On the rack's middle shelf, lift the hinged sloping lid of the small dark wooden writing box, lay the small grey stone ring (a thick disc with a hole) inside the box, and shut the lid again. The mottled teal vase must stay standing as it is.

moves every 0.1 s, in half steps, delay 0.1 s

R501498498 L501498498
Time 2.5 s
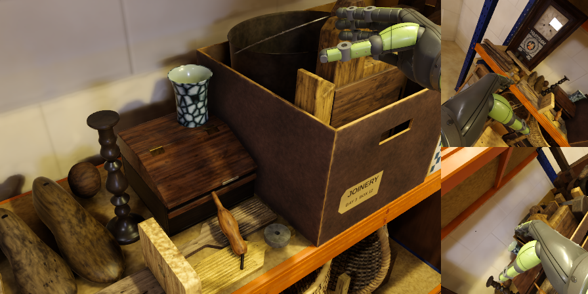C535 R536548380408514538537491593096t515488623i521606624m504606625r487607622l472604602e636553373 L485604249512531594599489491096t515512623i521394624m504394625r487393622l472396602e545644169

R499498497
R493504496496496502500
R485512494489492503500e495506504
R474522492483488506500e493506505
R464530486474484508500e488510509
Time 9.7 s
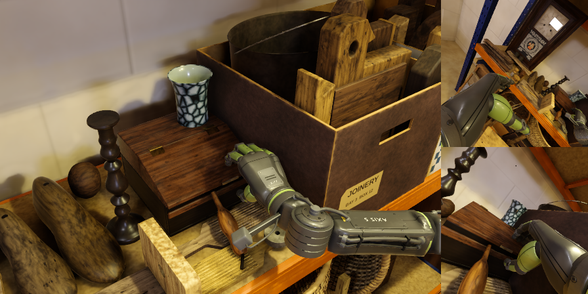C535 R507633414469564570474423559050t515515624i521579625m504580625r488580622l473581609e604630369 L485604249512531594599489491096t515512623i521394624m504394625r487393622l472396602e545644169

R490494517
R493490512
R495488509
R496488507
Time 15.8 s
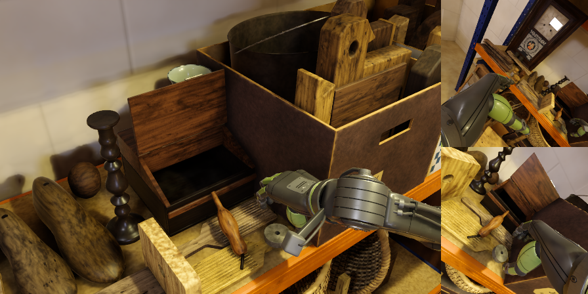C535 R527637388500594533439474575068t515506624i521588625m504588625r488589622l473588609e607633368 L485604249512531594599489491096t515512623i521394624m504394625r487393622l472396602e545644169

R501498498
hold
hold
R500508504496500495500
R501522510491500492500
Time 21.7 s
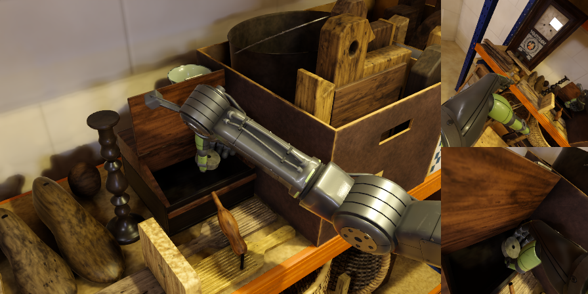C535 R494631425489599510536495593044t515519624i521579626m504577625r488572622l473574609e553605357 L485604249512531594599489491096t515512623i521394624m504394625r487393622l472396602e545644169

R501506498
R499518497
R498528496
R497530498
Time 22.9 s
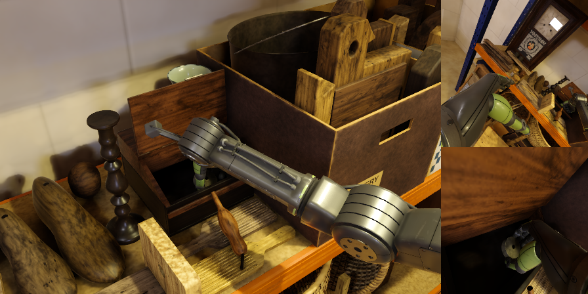C535 R492648427489599510536494593044t515519624i521579626m504577625r488572622l473574609e552608355 L485604249512531594599489491096t515512623i521394624m504394625r487393622l472396602e545644169

R500508500
R500506500
hold
R504498498
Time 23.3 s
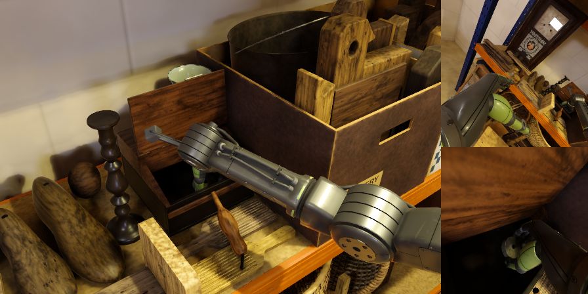C535 R491650427489599510536494593044t515519624i521579626m504577625r488572622l473574609e551607355 L485604249512531594599489491096t515512623i521394624m504394625r487393622l472396602e545644169

hold
hold
Rt501518497i499486498m500495499
Rt500506499i500495499m500498499
Rt500499500i500501500m500501500r500501500l500501500
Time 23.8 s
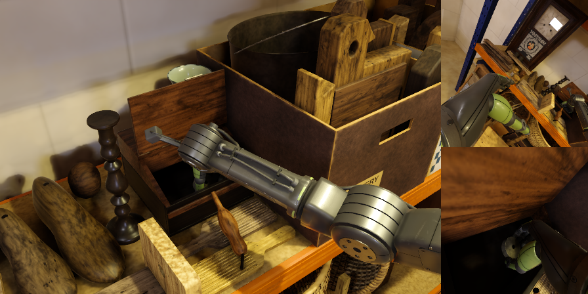C535 R492651427489599510536494593044t515519624i521579626m504577625r488572622l473574609e552608355 L485604249512531594599489491096t515512623i521394624m504394625r487393622l472396602e545644169

R502494497t500497500i500503500m500503500r500504500l500504500
R502492497499500502500t500496500i500505500m500505500r500506500l500506500
R503488495t500491500i500508500m500508500r500512500l500512500
R506480494t500493500i500503500m500504500
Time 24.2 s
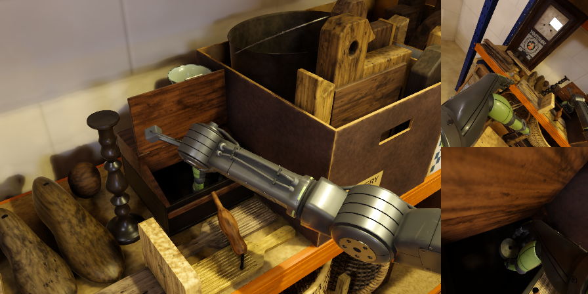C535 R491650427489599510536495593051t515515624i521582625m504580625r488575622l473578609e552608355 L485604249512531594599489491096t515512623i521394624m504394625r487393622l472396602e545644169

R506470494t500496500
R507458492i500498500
R508450491
R509444489
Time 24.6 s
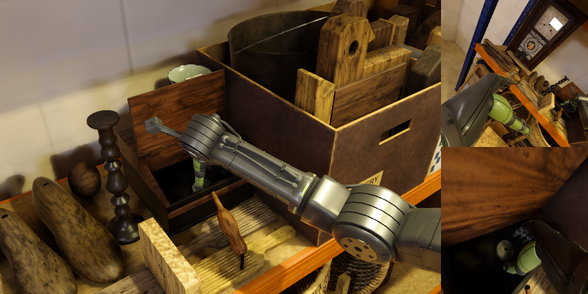C535 R492644426488599510536495593061t514509624i521585626m504585625r488585622l473587609e552608356 L485604249512531594599489491096t515512623i521394624m504394625r487393622l472396602e545644169

R507440488503498499500
R503442483507492499500e509502508
R498446478514486499500
R495450476522480498500
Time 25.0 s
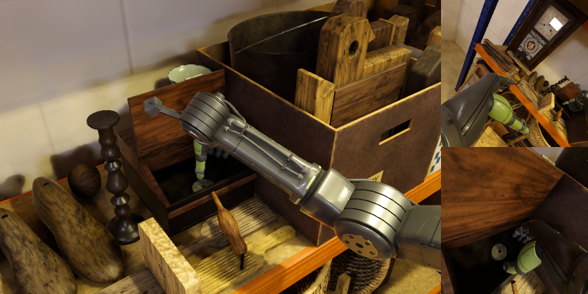C535 R493632424488599512533493594061t514509624i521585626m504585625r488585622l473587609e554608357 L485604249512531594599489491096t515512623i521394624m504394625r487393622l472396602e545644169

R491454472523476499500
R490456469526476499500
R490456469528474500500
R491456472528474500500
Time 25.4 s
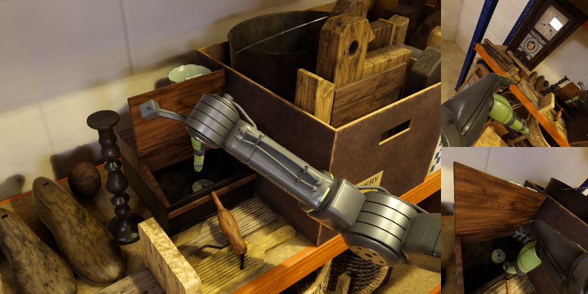C535 R490622419486595527517476595061t514509624i521585626m504584625r488585622l473587609e558614358 L485604249512531594599489491096t515512623i521394624m504394625r487393622l472396602e545644169

R491456476526474499500
R486456485526474499500
R482456492528474500500
R480458495528474500500
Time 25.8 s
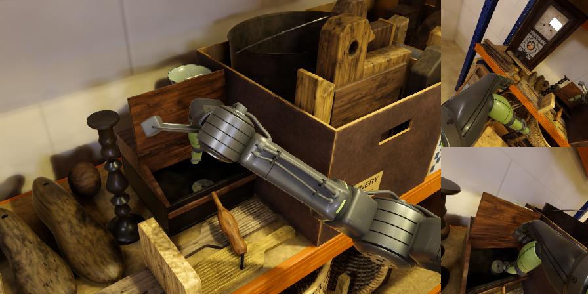C535 R487612415480588542498456590061t514509624i521585626m504584625r488585622l473587609e563618360 L485604249512531594599489491096t515512623i521394624m504394625r487393622l472396602e545644169

R480458498528474500500
R482458499528474500500
R483458497527474501500
R483458497527474501500e523492520
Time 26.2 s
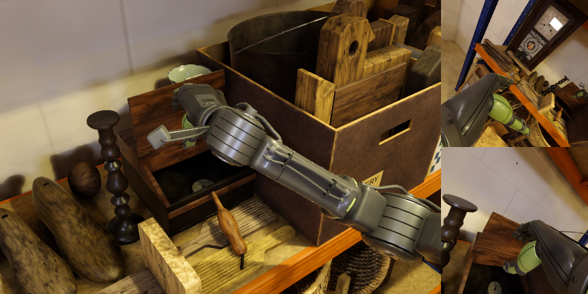C535 R481602416469577556478437574061t514509624i521585626m504584625r488585622l473587609e568618365 L485604249512531594599489491096t515512623i521394624m504394625r487393622l472396602e545644169

R482460499526476499500e525488521
R481464505523478499500
R480470511518482501500
R475480523511490501500
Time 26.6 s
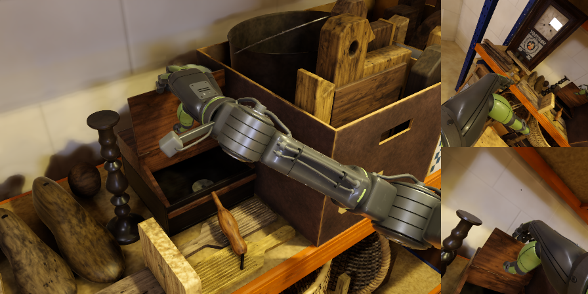C535 R477594417460567562467426559061t514509624i521585626m504584625r488585622l473587609e572616368 L485604249512531594599489491096t515512623i521394624m504394625r487393622l472396602e545644169

R474492534504496500500
R475498536
R479504529
R488514516
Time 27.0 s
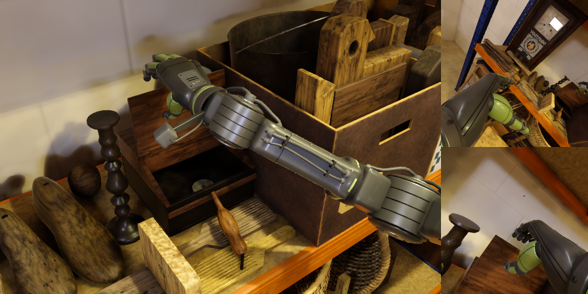C535 R471593424457565563464424553061t514509624i521585626m504584625r488585622l473587609e569612368 L485604249512531594599489491096t515512623i521394624m504394625r487393622l472396602e545644169

R497522505
R503524499
R504518498
R502508497
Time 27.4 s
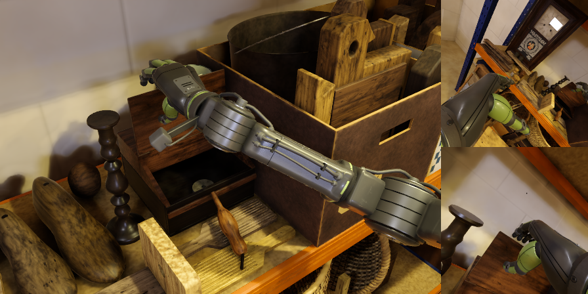C535 R469597426457564563464423553061t514509624i521585626m504584625r488585622l473587609e568613367 L485604249512531594599489491096t515512623i521394624m504394625r487393622l472396602e545644169

hold
hold
hold
R507496492t501505500i500495500m500495500r500495500l500495500
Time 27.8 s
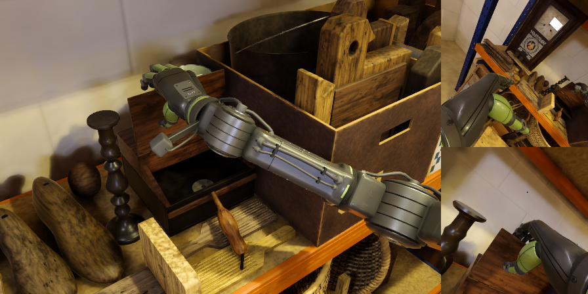C535 R469599426457564563464423553061t514509624i521585626m504584625r488585622l473587609e568614366 L485604249512531594599489491096t515512623i521394624m504394625r487393622l472396602e545644169

R510496487
R512496484t500501500i499500500m500499500
R515496481t500507500i500497500m500499500
R522496478t500502500i500499500m500499500
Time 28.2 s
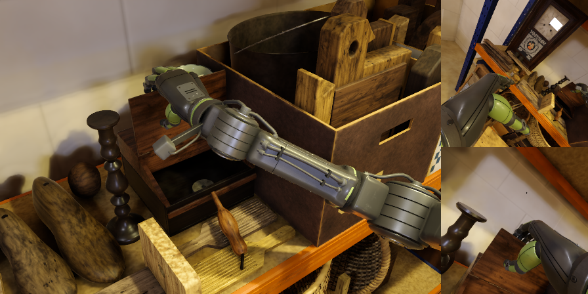C535 R471599424457564563464423553054t515512624i521581626m504581625r488580622l473582609e570615367 L485604249512531594599489491096t515512623i521394624m504394625r487393622l472396602e545644169

R526494478500502500500t500506500i500496500m500498500
R534498476500504500500t500499500i500499500m500499500
R542504475500506500500i500500499e533512512
R547510478500506500500i500501500
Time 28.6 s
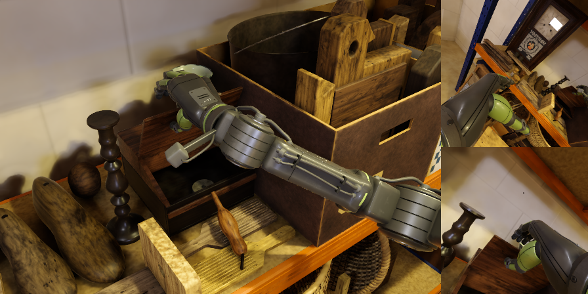C535 R477599419458564564465423554048t515516625i521578626m504579625r488580622l473582609e574618368 L485604249512531594599489491096t515512623i521394624m504394625r487393622l472396602e545644169

R552514481500506500500t500499500
R553522484500506500500
R553530489498508499500
R550534496498508499500
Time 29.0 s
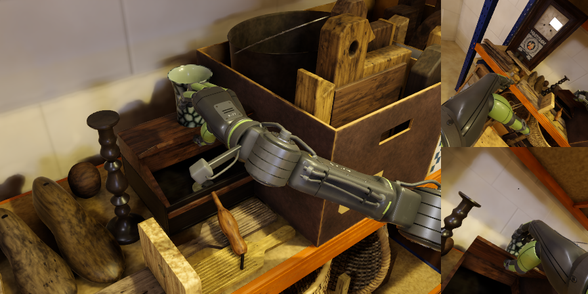C535 R488603415461564566468423555051t515513625i521579626m504579625r488580622l473582609e584621371 L485604249512531594599489491096t515512623i521394624m504394625r487393622l472396602e545644169

R546538501500508500500
R543542506500510500500
R539546508500510500500e537510503
R531548511500506500500t500501500
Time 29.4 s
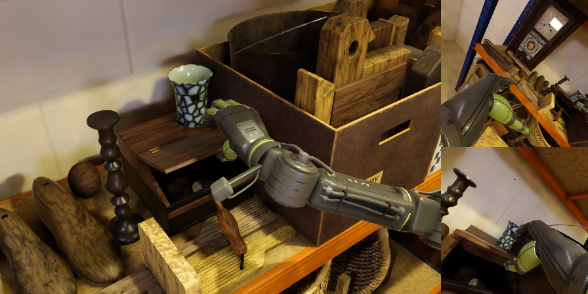C535 R498612416465564569472423557051t515513625i521579626m504579625r488580622l473582609e593625371 L485604249512531594599489491096t515512623i521394624m504394625r487393622l472396602e545644169

R524548514498506499500
R516546512t499502500
R511542509500504500500
R505536503
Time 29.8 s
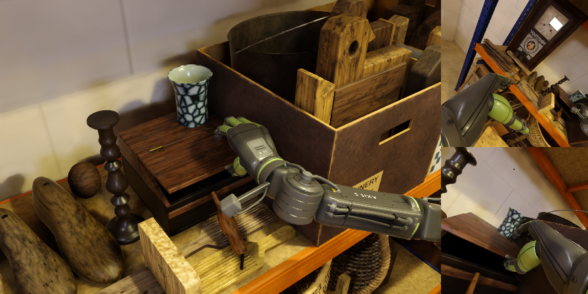C535 R503623419468564569474423559050t515514625i521579626m504579625r488580622l473582609e599628371 L485604249512531594599489491096t515512623i521394624m504394625r487393622l472396602e545644169

R503528499
R502520497
R503514495t500501499
R504510493
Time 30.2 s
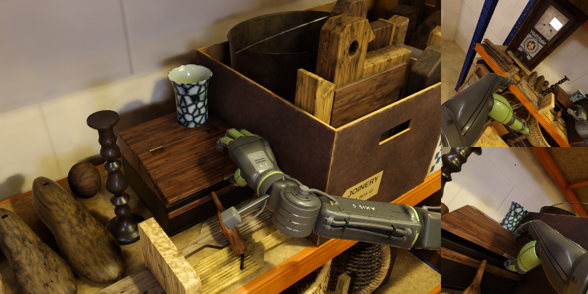C535 R503629420468564570474423559050t514515625i521579626m504579625r488580622l473582609e600630369 L485604249512531594599489491096t515512623i521394624m504394625r487393622l472396602e545644169

R504504493
R503502495t501500500
R503500495
R504500493
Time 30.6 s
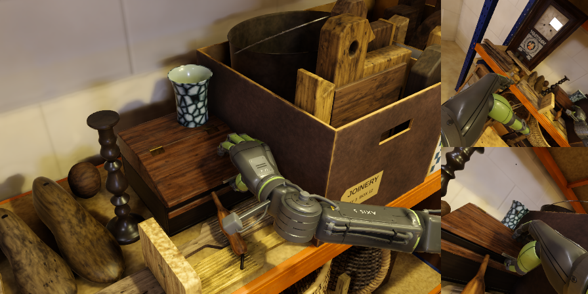C535 R504631419468564570474423559050t515514624i521579626m504579625r488580622l473582609e601631369 L485604249512531594599489491096t515512623i521394624m504394625r487393622l472396602e545644169

R507500492
R507502492
R508502491
R507502488e506496501
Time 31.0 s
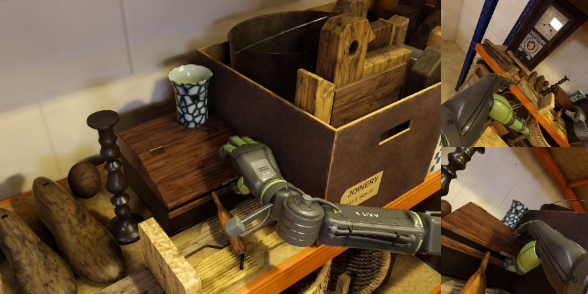C535 R505632417468564570474423559050t515514624i521579626m504579625r488580622l473582609e602632368 L485604249512531594599489491096t515512623i521394624m504394625r487393622l472396602e545644169

R507500488
hold
hold
hold
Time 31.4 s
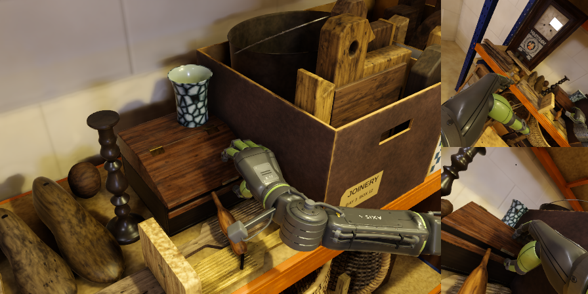C535 R506633416468564570474423559050t515514624i521579626m504579625r488580622l473582609e603631369 L485604249512531594599489491096t515512623i521394624m504394625r487393622l472396602e545644169

R508494486t500488501i500512500m500512500r500512500l500510499
R515490474t500485501i500515500m500515500r500515500l500513498
R522484462t500487500
R527482453l500504498
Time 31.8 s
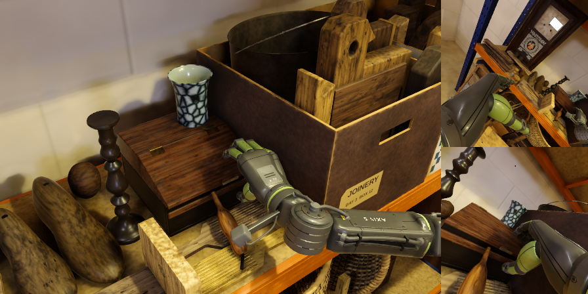C535 R507632412468564570474423559074t515503625i521592626m504592625r488592622l472593608e604632369 L485604249512531594599489491096t515512623i521394624m504394625r487393622l472396602e545644169

R529478450501500498500
R527472449501498498500
R527462444500496500500e512492507
R527456440498494499500
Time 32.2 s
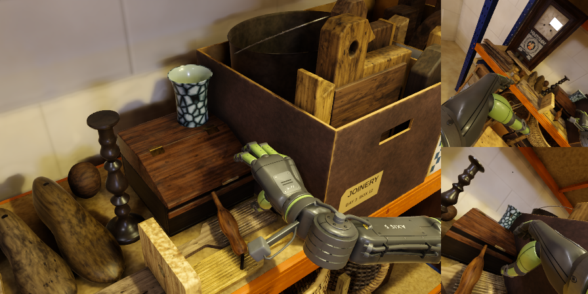C535 R514625400467564570473423558080t515499624i521594626m504594625r488595622l473592608e609631369 L485604249512531594599489491096t515512623i521394624m504394625r487393622l472396602e545644169

R527452440500494500500
R527452444500494500500
R522460453
R516468463500496500500
